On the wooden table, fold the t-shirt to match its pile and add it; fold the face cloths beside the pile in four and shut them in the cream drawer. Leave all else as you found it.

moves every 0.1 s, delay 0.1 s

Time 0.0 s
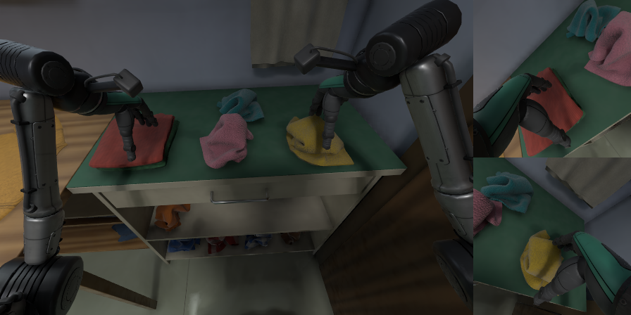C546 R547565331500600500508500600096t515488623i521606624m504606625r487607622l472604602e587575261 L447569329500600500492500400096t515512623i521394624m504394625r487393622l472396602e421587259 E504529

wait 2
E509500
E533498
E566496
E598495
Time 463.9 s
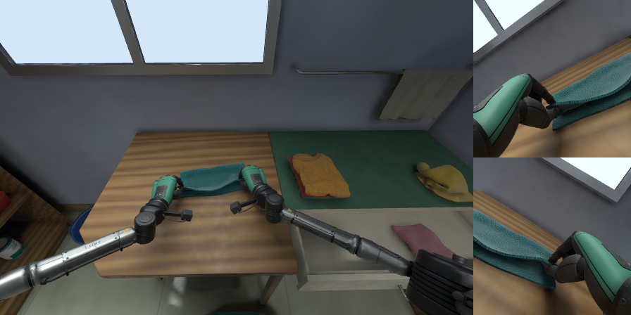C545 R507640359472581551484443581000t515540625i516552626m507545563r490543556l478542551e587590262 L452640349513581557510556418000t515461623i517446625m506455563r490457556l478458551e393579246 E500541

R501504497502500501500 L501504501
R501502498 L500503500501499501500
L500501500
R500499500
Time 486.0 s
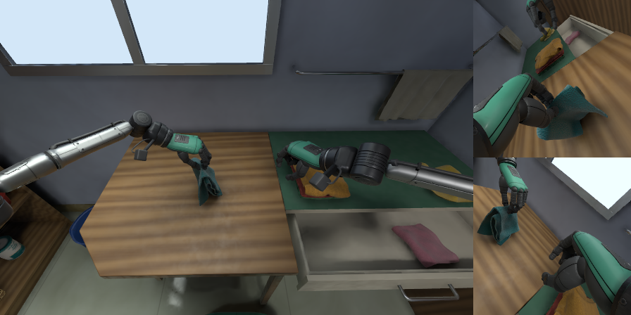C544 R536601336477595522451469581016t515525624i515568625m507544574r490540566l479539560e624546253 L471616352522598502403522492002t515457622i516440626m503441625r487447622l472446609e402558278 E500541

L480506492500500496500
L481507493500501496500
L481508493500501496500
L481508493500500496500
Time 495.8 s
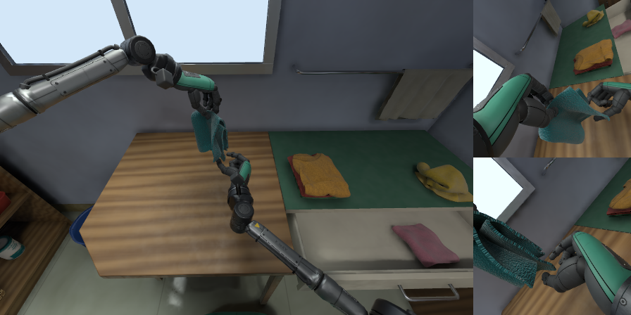C545 R493609356435512575575500566016t515525624i515568625m507544574r490540566l479539560e565604247 L483573363513599508414515452002t514458623i516440626m503441626r487447622l472447609e404541284 E500541

R495499505
R499499501
hold
hold
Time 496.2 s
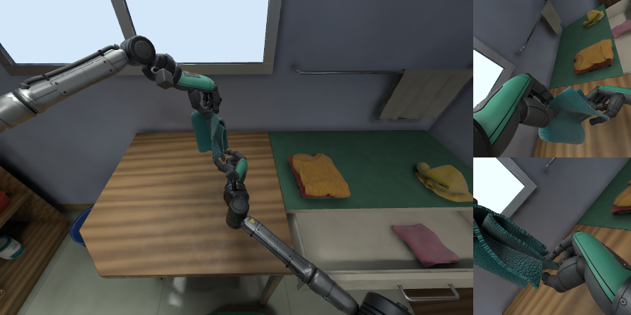C545 R490609359435512575575500566016t515525624i515568625m507544574r490540566l479539560e562603249 L483573363513599508414515452002t514458623i516440626m503441626r487447622l472447609e404541284 E500541

hold
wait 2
Rt500504500i500495500
hold
Rt500504500i501494500
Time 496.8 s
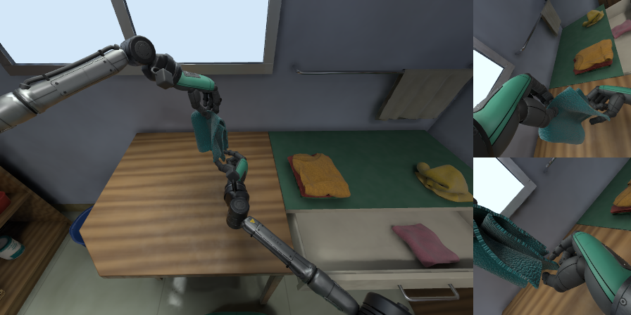C545 R490609359435512575575500566013t515527624i515566626m507544574r490540566l479539560e563603249 L483573363513599508414515452002t514458623i516440626m503441626r487447622l472447609e404541284 E500541

Rt500504500i500495500
Ri500497500
Rt500503500
Ri500496499
Rt501507498i502490497m500500498r500500498l500500499
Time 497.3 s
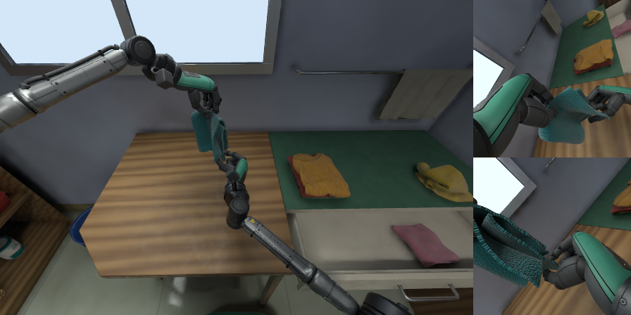C545 R490609359435512575575500566006t515531624i515561626m507544574r490540566l479539560e563603249 L483573363513599508414515452002t514458623i516440626m503441626r487447622l472447609e404541284 E500541

Rt500503500i501495500m499500500r500500499l500499500
Rt500503501i500498501r499500500
Ri500500501m500500501r500500501l500500501
Rt500504500i500496500
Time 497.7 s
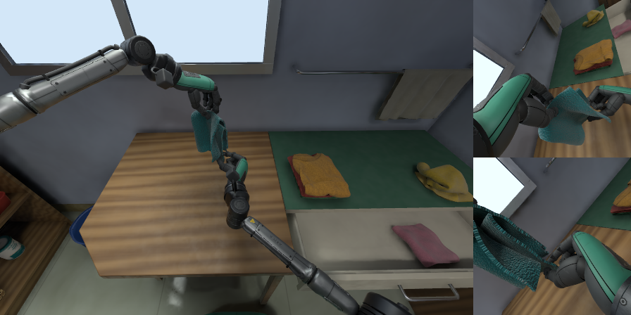C545 R490609359435512575575500566000t515535624i517555625m506544574r490540565l479539559e563603249 L483573363513599508414515452002t514458623i516440626m503441626r487447622l472447609e404541284 E500541

Rt500506500i501495500
Rt500506500
Rt500507499i501494498
Rt500509499i501495499
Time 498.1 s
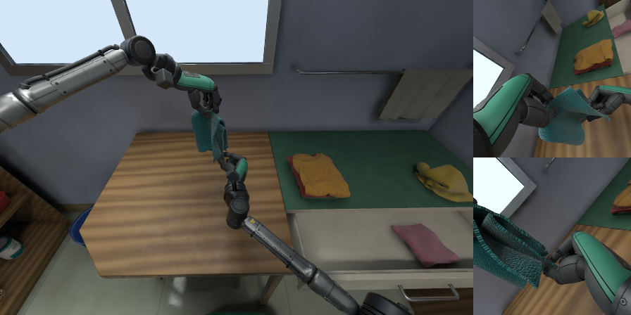C545 R490609359435512575575500566000t515536626i517554626m506544574r490540566l479539560e563603249 L483573363513599508414515452002t514458623i516440626m503441626r487447622l472447609e404541284 E500541

Rt501518494i502483494m500500499r500500499l500500499
Rt503530486i505470485m500500497r500500497l500500497
Rt505540478i509459477l501500497
Rm500500497r500500497
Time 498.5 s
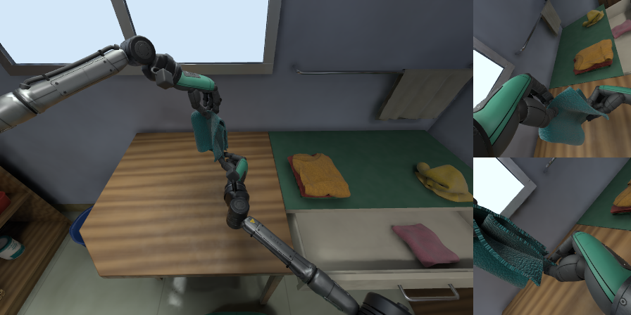C545 R490609359435512575575500566000t515538626i516555626m506544574r490540566l479539559e563603249 L483573363513599508414515452002t514458623i516440626m503441626r487447622l472447609e404541284 E500541

Rm500500497r500500497l501501497
Rm500500497
Rm500500497r500500497
Rm500500497r500500497l500500498
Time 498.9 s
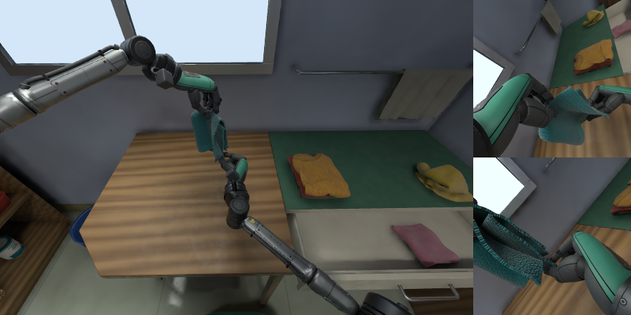C545 R490609359435512575575500566000t515538625i516554626m506544569r490540561l479540555e563603249 L483573363513599508414515452002t514458623i516440626m503441626r487447622l472447609e404541284 E500541

Rm500500497l500500498
Rm500500497r500501497l500500498
Rm500500497l500501498
Rm500501498
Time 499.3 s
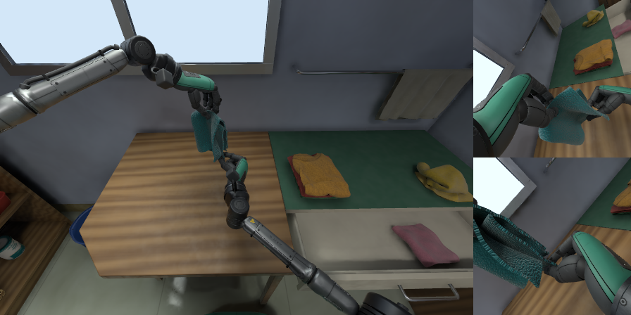C545 R490609359435512575575500566000t515538625i516554626m506544565r490540558l479540553e563603249 L483573363513599508414515452002t514458623i516440626m503441626r487447622l472447609e404541284 E500541

Rm500501498r499501499
Rl500501499
Rr500501499
Rr500502499
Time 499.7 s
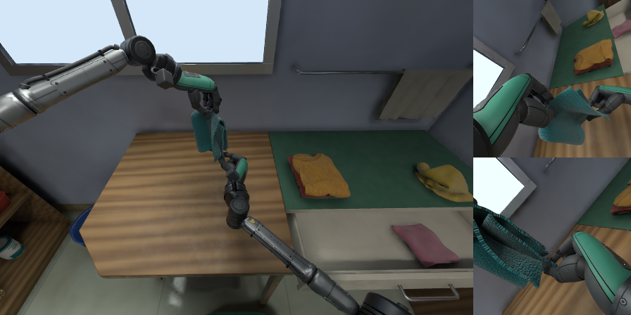C545 R490609359435512575575500566000t515538625i516554626m506545563r490542557l478542551e563603249 L483573363513599508414515452002t514458623i516440626m503441626r487447622l472447609e404541284 E500541

R501497499499499498500 L495500499
R502492499498496496500 L486500499500501500500
R504487498497494494500 L477501498
R505483496496492492500 L472502498500502499500
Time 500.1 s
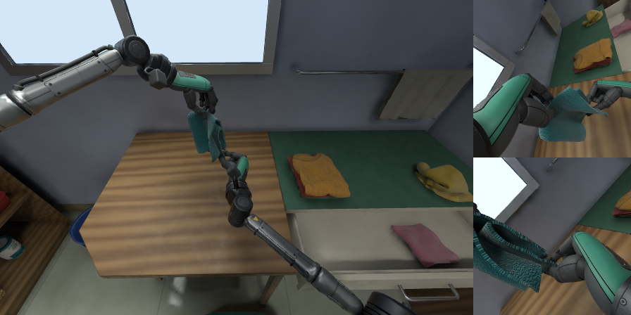C545 R491607359432516572573498569000t515538625i516554626m506545563r490543556l478542551e564603249 L479573363513599508413515453002t514458623i516440626m503441626r487447622l472447609e403541283 E500541

R506481496495490492500 L472502497500503499500
R506480496495489491500 L475503497500503499500
R505481496495490491500 L482504497500503499500
R505480496495490491500e528481519 L489505497500503499500
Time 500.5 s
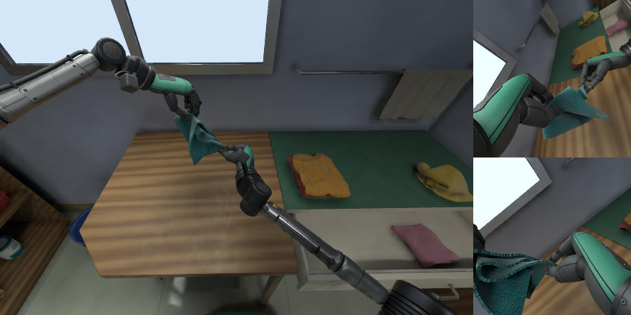C545 R493599356426530560562495578000t515538625i516554626m506545563r490543556l478542551e575600253 L468574362515599507412517456002t514458623i516440626m503442626r487447622l472447609e397543279 E500541

R505480495496490490500e527479521 L494508497500503499500
R505480495496491489500 L498511497501503498500
R505480495496491489500 L499518496501503497500
R505479495497491489500 L499521495501504497500
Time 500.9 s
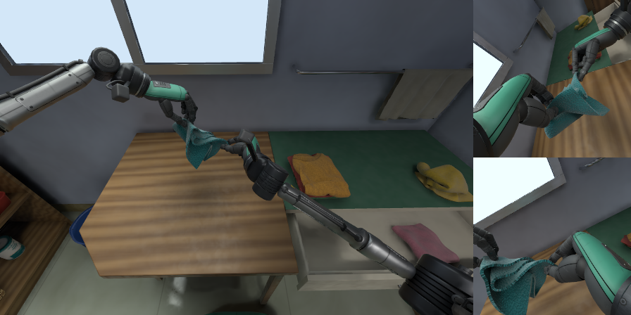C545 R495591354425545548550492586000t515538625i516554626m506545563r490543556l478542551e585592261 L466578360518598508410519461002t514458623i516440626m503442626r487447622l472447609e396545277 E500541

R505480495497491489500 L499527494501504497500e498510495
R504479496496491489500 L500530495501504497500e499512495
R504481496497492490500 L500528495501503498500e499511495
R503486496498494493500 L500523496501502498500
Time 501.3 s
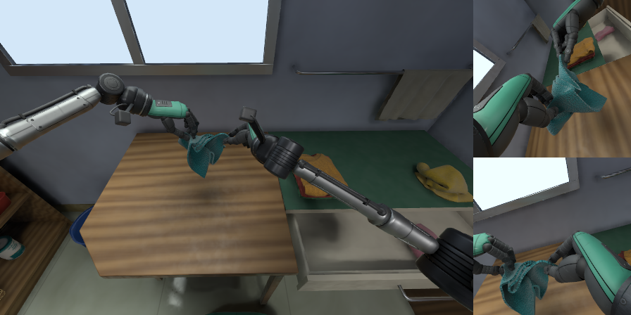C544 R497583352428559536537489592000t515538625i516554626m506545563r490543556l478542551e592583268 L466590358523597508409524467002t514458622i516440626m503441626r487447622l472447609e395550275 E500541

R502491497499496496500 L499514498
R501496499
R501498500
hold
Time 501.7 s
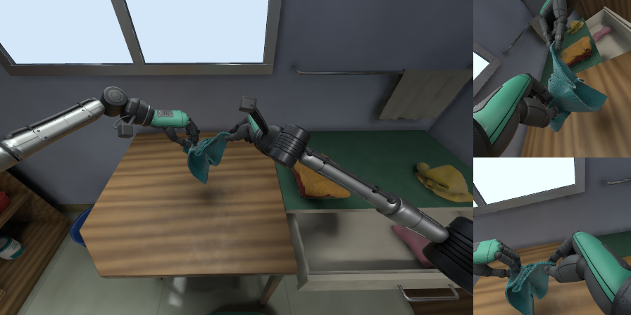C544 R497581350430564531532489594000t515538625i516554626m506545563r490543556l478542551e594578271 L466595357524597508409526468002t514458622i516440626m503441626r487447622l472447609e395553273 E500541

hold
hold
hold
Lt505471485i504522491m502511495
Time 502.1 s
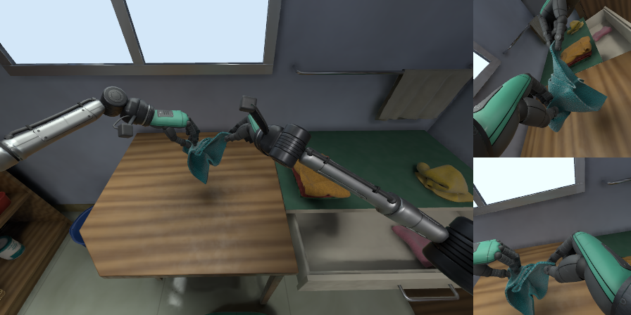C544 R497581350430564531532489594000t515538625i516554626m506545563r490543556l478542551e594578271 L466595357524597508409526468002t514458622i516440626m503441626r487447622l472447609e395553273 E500541

Lt503484493i504514495m501504497r500496500l499494501
Lt500505500i503499499m501495499r501489500l499489501
Lt497517501i498491499m500490499r500485500l499485500
Lt497519501i499490499m500490499r501489500l501488499
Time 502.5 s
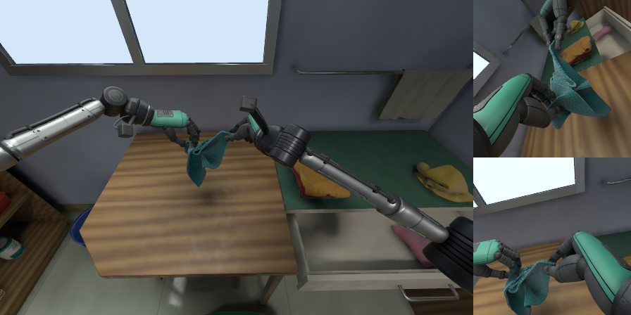C544 R498581351430564532532489594000t515538625i516554626m506545563r490543556l478542551e594578271 L466595357524597508409525468008t517461623i521438626m504438625r487440622l471439610e395553273 E500541

Lt498517501i500491499m500493500r500492500
Lt500506500i500497500m500498500l501496500
Lt500500501
Lt501502500i500497500m500496500r500495500l500494500
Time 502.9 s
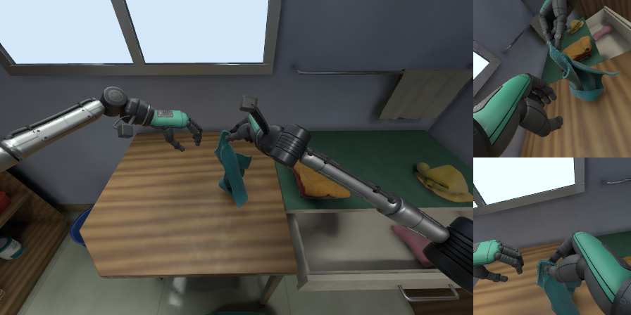C544 R498581351430564532532489594000t515538625i516554626m506545563r490543556l478542551e594578271 L466596357524597508409525468033t515478624i521429625m504430625r487430622l472429609e395553273 E500541

Lt500508500i500491500m500490500r500490500l500490500
hold
Lt500506500
hold
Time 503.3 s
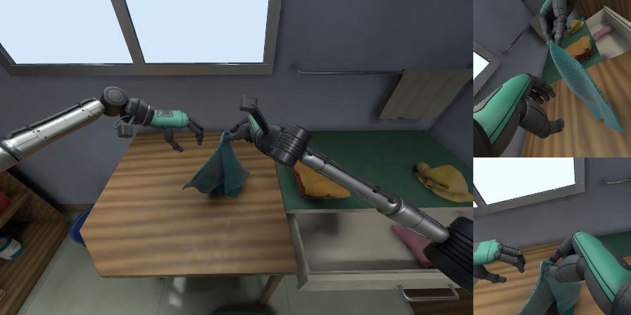C544 R498581350430564532532489594000t515538625i516554626m506545563r490543556l478542551e594578271 L466595357524597508409525468048t515484624i521422625m504421625r487421622l472419610e395553273 E500541

hold
hold
hold
hold
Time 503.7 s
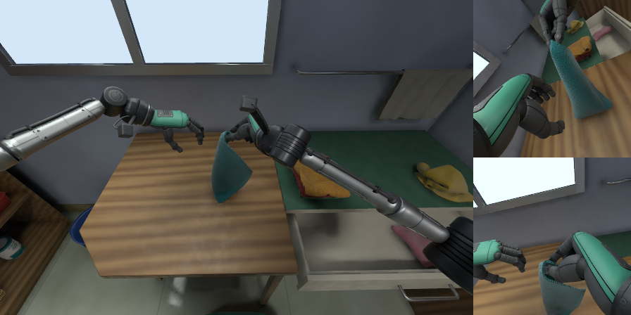C544 R498581350430564532532489594000t515538625i516554626m506545563r490543556l478542551e594578271 L466595357524597508409525468051t515486624i521421625m504420625r487420622l472419610e395553273 E500541

hold
R503491499499498497500 L493496497498499499500
R506482497499496493500 L486492494496496498500
R508473496500494490500 L479488492494494497500
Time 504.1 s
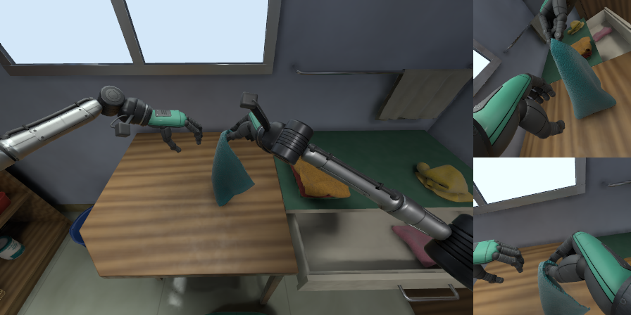C545 R499578350431566530530489595000t515538625i516554626m506545563r490543556l478542551e595577271 L464594357525597507410526466051t515486624i521421625m504420625r487420622l472419609e394553273 E500541

R509469495500493488500e509473514 L476486490492493496500
R511468496500493487500 L475485490492492496500
R510470496500492487500 L478487489492492496500
R509473497500492487500 L481489489491492496500
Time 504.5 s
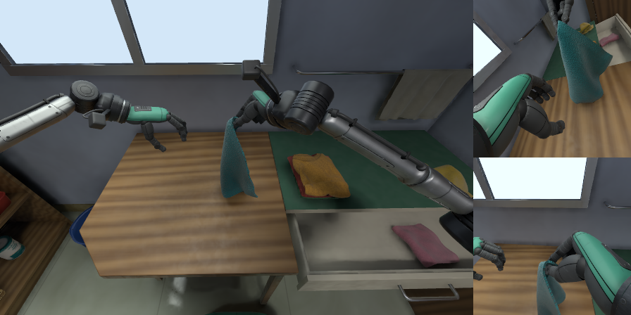C544 R503566348441577524518484597000t515538625i516554626m506545563r490543556l478542551e598567277 L454589352530595500416526453051t515486624i521421625m504420625r487420622l472419609e389550267 E500541

R509475497499493487500 L483491489491492496500
R509477497500494490500 L485492489492492495500
R508479496500496492500 L487494488492491493500
R508480496500497493500 L488495488492490493500
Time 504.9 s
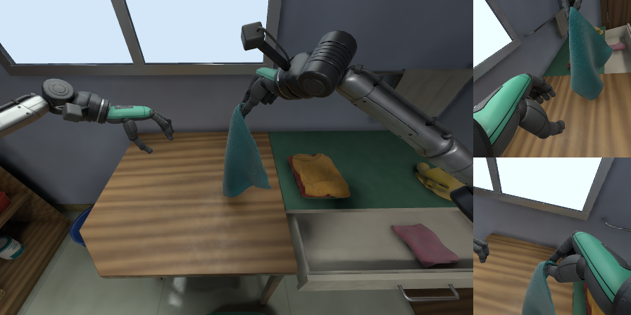C545 R507556346453586518506482598000t516538625i516554626m506545563r490543556l478542551e599558281 L447585347537592492424525440051t515486624i521421625m504420625r487420622l472419609e384548260 E500541

R507480497501497494500 L489495488493490493500
R507482497501498494500 L490495487493490492500
R507483497501498493500 L490496486492490492500
R507483497501497493500 L490497486492490492500
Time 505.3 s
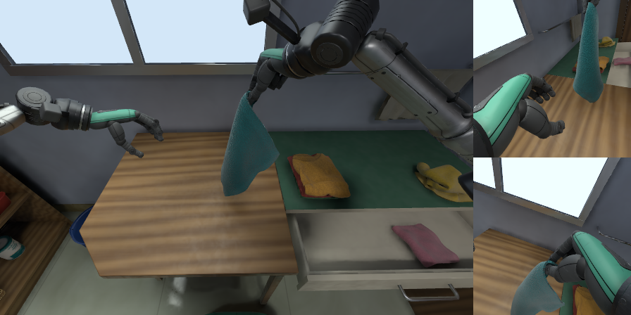C544 R511548345461590518500481598000t516538625i516554626m506545563r490543556l478542551e599552283 L443583342549586488438526426051t515486624i521421625m504420625r487420622l472419610e379546252 E500541

R507484498501497494500 L491497487493490492500
R506486498501498494500e501486503 L492497486493490492500
R506487497501498493500 L494497486492490492500
R506488497500498493500 L495498486492491492500
